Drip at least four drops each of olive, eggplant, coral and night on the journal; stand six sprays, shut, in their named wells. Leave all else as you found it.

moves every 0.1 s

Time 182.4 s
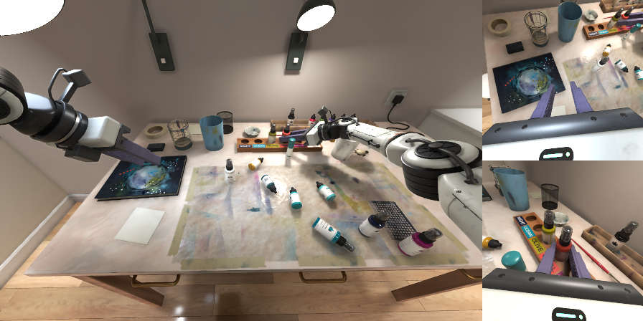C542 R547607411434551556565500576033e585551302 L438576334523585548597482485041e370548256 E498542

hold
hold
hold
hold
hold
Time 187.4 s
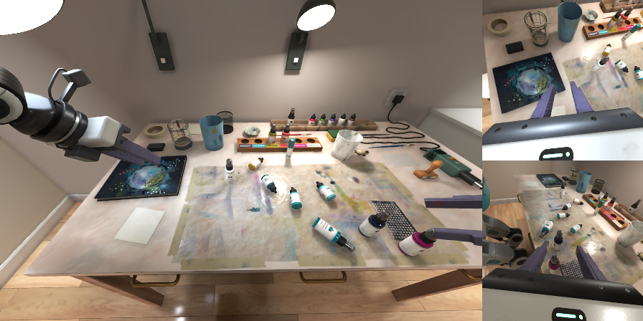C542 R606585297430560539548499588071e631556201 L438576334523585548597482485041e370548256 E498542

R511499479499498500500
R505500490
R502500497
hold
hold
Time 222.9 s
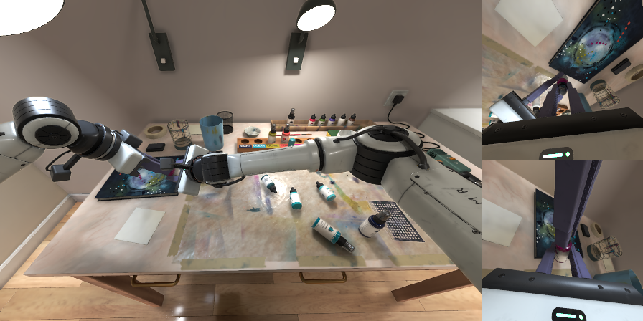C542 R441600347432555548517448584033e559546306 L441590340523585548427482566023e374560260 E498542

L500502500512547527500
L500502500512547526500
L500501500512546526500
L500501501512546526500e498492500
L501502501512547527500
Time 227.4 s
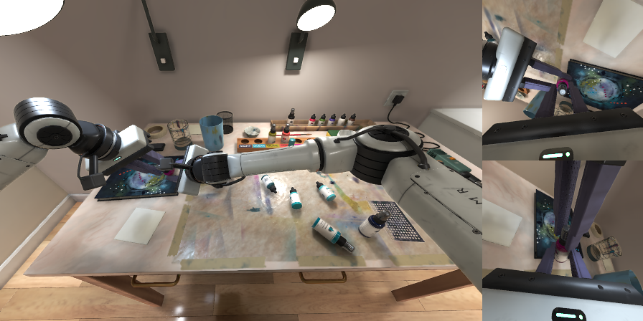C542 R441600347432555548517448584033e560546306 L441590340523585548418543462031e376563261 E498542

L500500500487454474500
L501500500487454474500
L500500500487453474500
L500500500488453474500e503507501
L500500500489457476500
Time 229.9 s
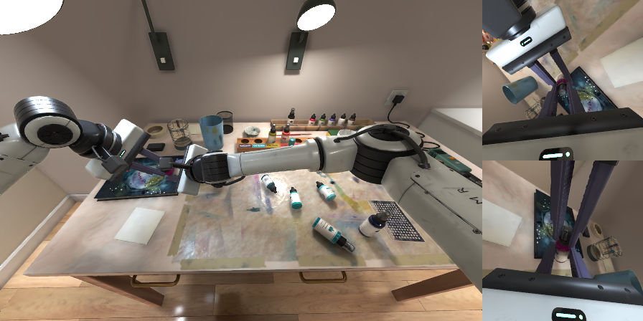C542 R441600347432555548517448584033e559546306 L441590340522585548442551436023e377566262 E498542

L500500500512547526500
L500500500512547526500
L500500500512547526500
R500500500500499501500 L500500500512547526500
L500500500512547526500
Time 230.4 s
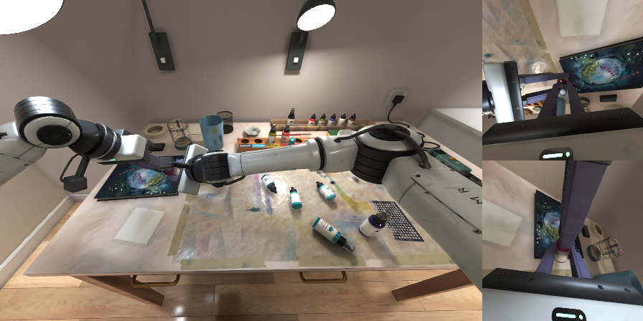C542 R441600347432555548517448584033e560546306 L441590340522585548403514520023e375561261 E498542

L501501500512547526500
R500499500501500500500 L500500500512546526500
R500499500 L500500500512546526500
L500500500512547526500e497491499
L500501500512547527500
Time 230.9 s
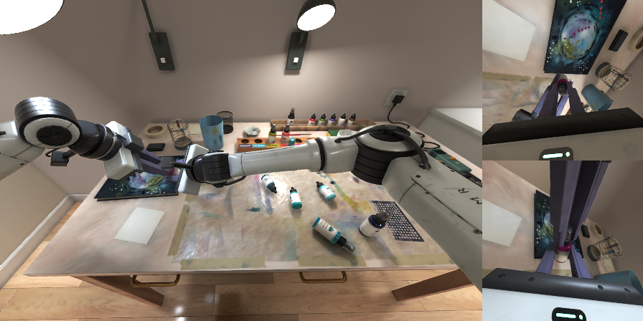C542 R441600347432555548517448584033e560546306 L441590341523585548460463584023e373558260 E498542

L500500500512545526500
L500501499509537521500
L500500500507528516500
L500500500506524514500
R500500500501500499500 L500500500506523513500
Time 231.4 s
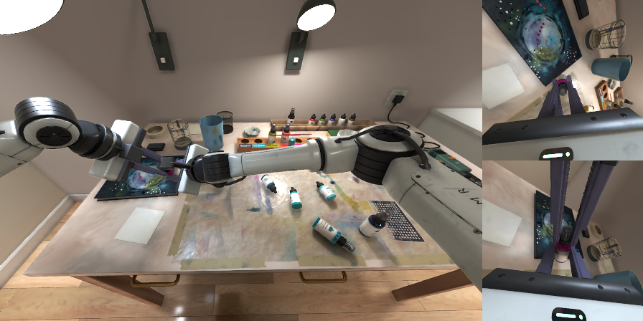C542 R441599347431555548517448584033e560547306 L441590341523585548528447580023e373555260 E498542

L500501499505523513500
L500501499505522513500
L500500500504517510500
L500500500499497498500
hold
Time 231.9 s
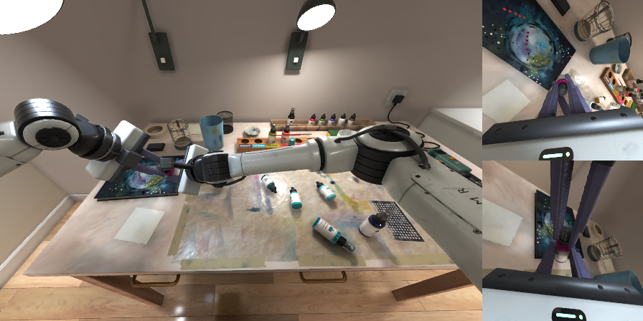C542 R441600346432556547516448584033e560546306 L441590340523584548548447569023e372555259 E498542

R500499501501501500500
hold
hold
L500500500501503502500
L500499500502507505510
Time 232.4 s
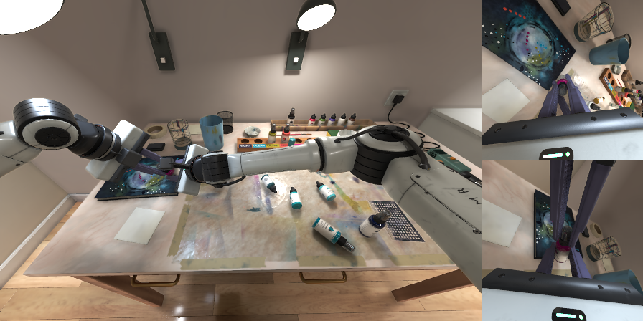C542 R441599347432554549518448583033e560546306 L441590341523584549551447568023e372555259 E498542

L500500499501507504508
hold
L500500499500501501500
hold
L500500500
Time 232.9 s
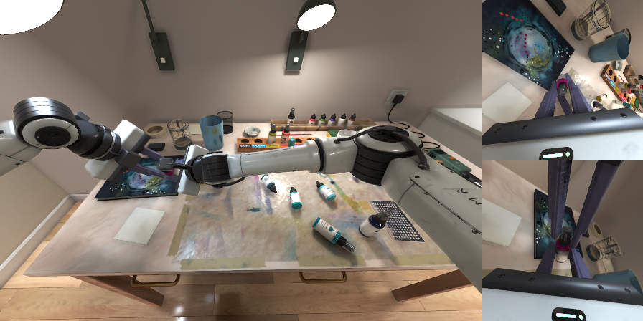C542 R441600347432555549517447583033e560547306 L441590340523585548555448565031e372555259 E498542

R500500500499500501500
hold
hold
hold
hold
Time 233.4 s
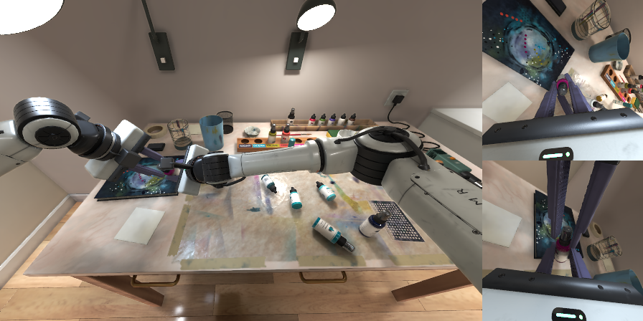C542 R441600347432555548518448584033e560547306 L441590340523585548555448565031e372555259 E498542

L497486494500499500509
L493473487
R500499499 L491468484499499500500
R501499500 L493471485499502502500
R506496503500502500500 L496482492503515509500
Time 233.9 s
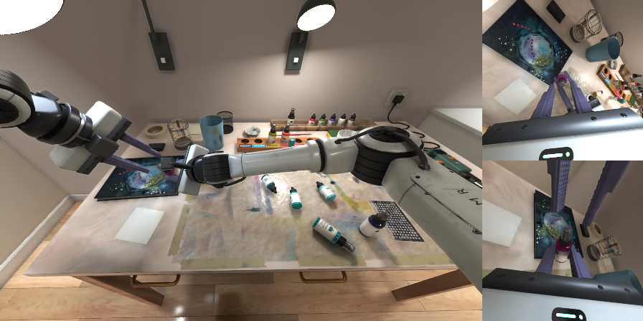C542 R441599347432555549518448584033e560547306 L438577334522585548559449563040e370550257 E498542

R512491506499504501500 L499494498508530517500
R523483511497507502500 L499500500510536520500
R533476516495510503500 L500501500510537521500
R539473519495511504500e529483498 L501500500510538521500
R541472520495512504500 L501500500509535520500e499496499
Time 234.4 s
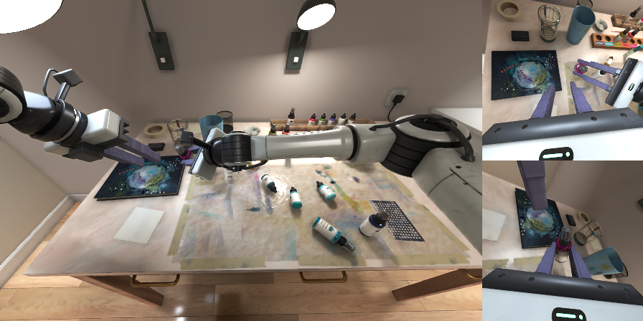C542 R457588355438555556534456583033e571541306 L438576334522585548597475500040e370548257 E498542

R542471520495513503500 L500500500505521512500
R542471519495513503500 L500500500502508504500
R542475519495512504500
R543478521495511504500
R545485522496511504500 L500499500
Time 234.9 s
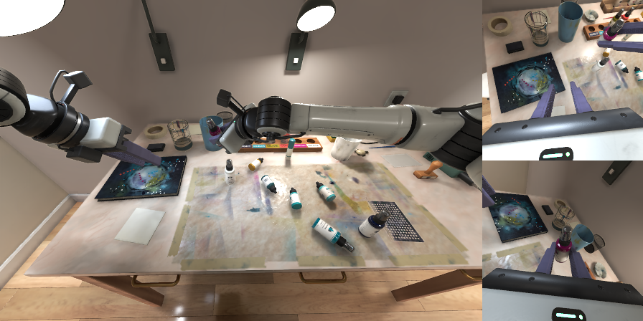C542 R481575366447557563556467576033e587535302 L438577334523585548597482486040e370548256 E498542

R547493522497510504500e527497488
R549498523498509504500
R549499523498509503500
R549500523498509503500
R549500523498509504500
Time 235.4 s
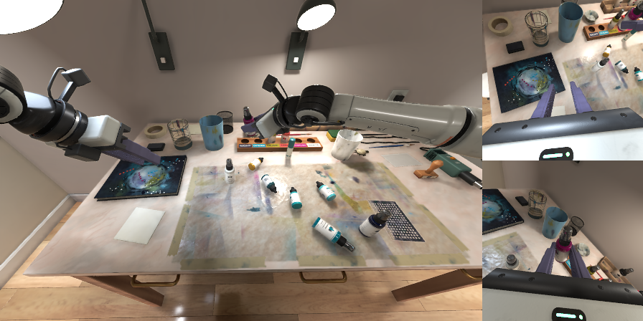C542 R508573378455556569570474566033e602535294 L438576334522585548597482486040e370548257 E498542

R550500523498509504500e520500486
R550500523498509503500e517498487
R549500522498509503500e515500488
R549500522498509504500
R549502522498510504500
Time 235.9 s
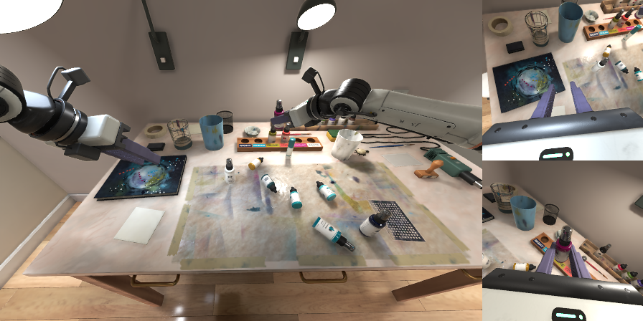C542 R535573391463556574582483554033e612535287 L438576334522585548597482486040e370548257 E498542

R547506522499510504500
R544515520499511505500
R540524518499512506500
R537532517499513506500e502513498
R533537516499514507500e500514499
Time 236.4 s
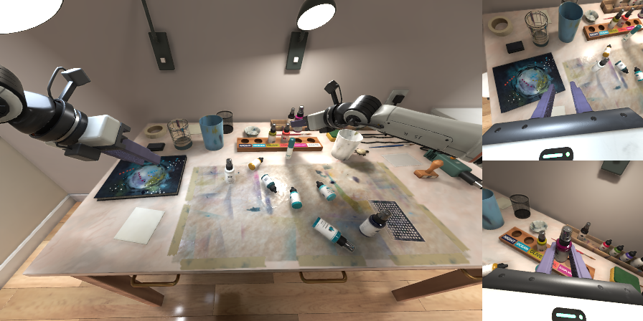C542 R558585401474555580594494535033e615541284 L438576334522585548597482486040e370548257 E498542

R528535516499513506500
R522530516499510505500
R512520516500506503500
R504513515500503501500
R499507512
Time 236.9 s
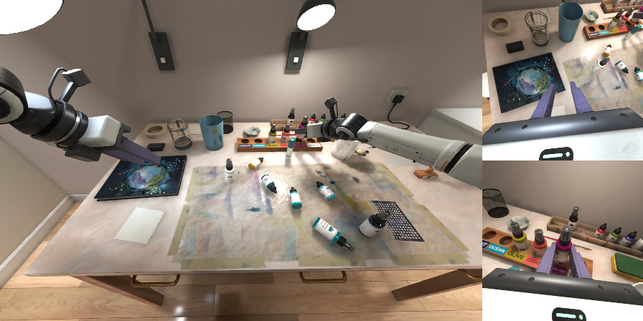C542 R565598410481554582597500522033e611548287 L438576334522585548597482486040e370548257 E498542

R498503508
hold
R500500501
hold
hold
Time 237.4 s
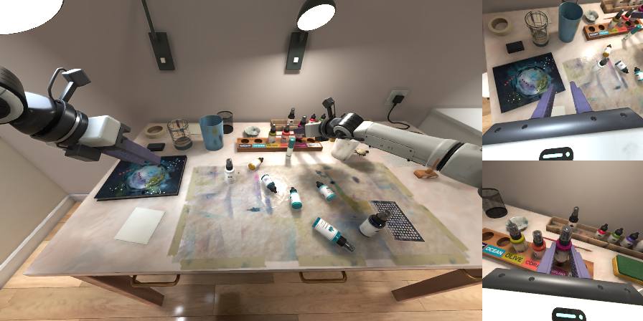C542 R565599412481554582598500522033e609549289 L438576334522585548597482486040e370548257 E498542

hold
hold
hold
R500501500
R500503499
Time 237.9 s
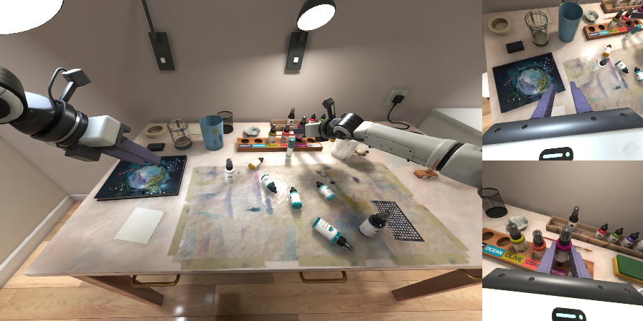C542 R565599411481554582598500522033e609549289 L438576334522585548597482486040e370548257 E498542

R500505499
R500505500
R500505500
R500505500
R500505500
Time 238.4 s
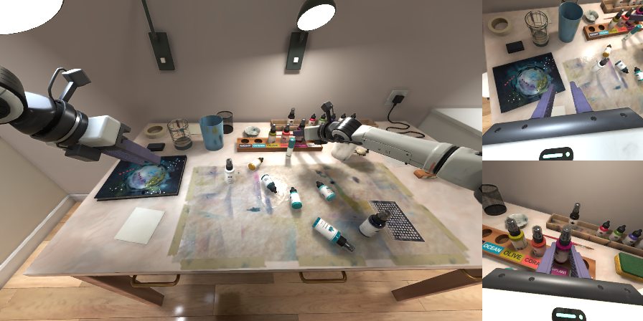C542 R565602411481554582598500522033e608550289 L438576334522585548597482486040e370548257 E498542

R500505500
R500505500
R500505500
R500505500
R500505500
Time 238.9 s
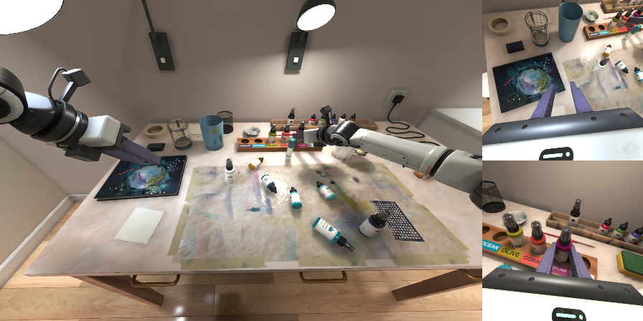C542 R565605411481554582598500522033e608552289 L438576334522585548597482486040e370548257 E498542

R500505499
R499506499
R500506500
R500505500
R500504500
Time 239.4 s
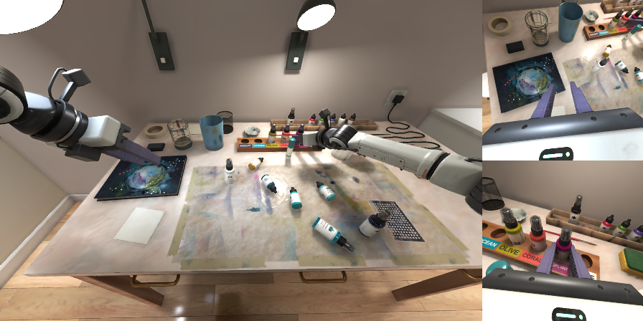C542 R565608411481554582598500522033e607554289 L438576334522585548597482486040e370548257 E498542

hold
hold
hold
hold
hold
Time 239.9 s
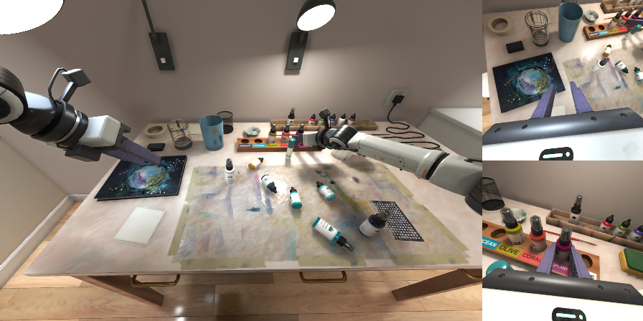C542 R565608411481554582598500522033e607554289 L438576334522585548597482486040e370548257 E498542

hold
hold
hold
hold
hold
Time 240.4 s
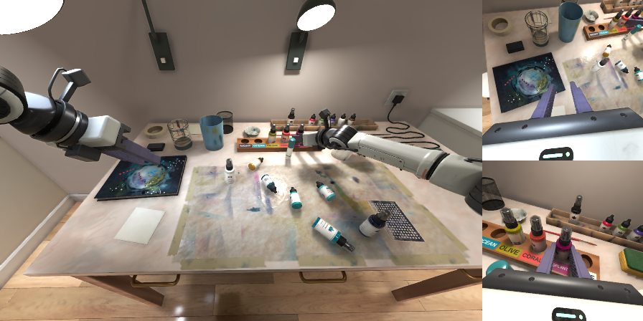C542 R565608411481554582598500522033e607554289 L438576334522585548597482486040e370548257 E498542

hold
hold
hold
hold
hold
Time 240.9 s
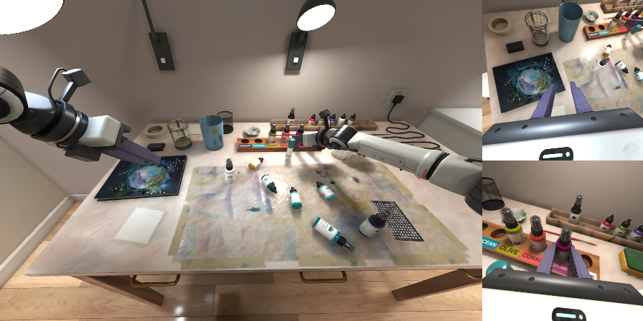C542 R565608411481554582598500522033e607554289 L438576334522585548597482486040e370548257 E498542

hold
hold
hold
hold
hold
